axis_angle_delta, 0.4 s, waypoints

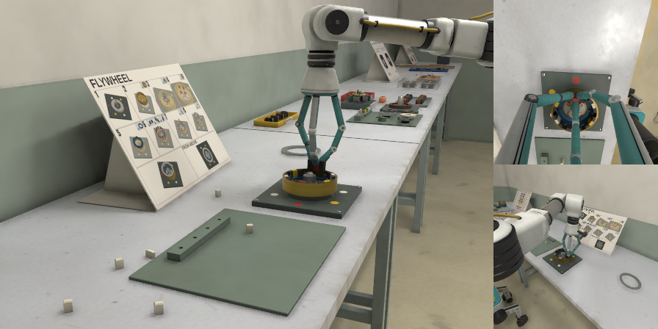R 512 -465 69, -1 5 -100, -89 45 3, 8, tips 0 -11 198, 8 4 199, -10 5 199. Base. Camera 207 598 356, 39 -88 -26, -91 -41 0

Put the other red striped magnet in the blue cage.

position: 0.0 -0.1 -0.7; rotation: 0.85 0.12 0.51 0.1; gripper: 0.0; thumb: 0.0 0.2 -0.1; index: -0.3 0.1 0.0; middle: 0.7 -0.3 -0.2
base: 0.0 0.0 0.0
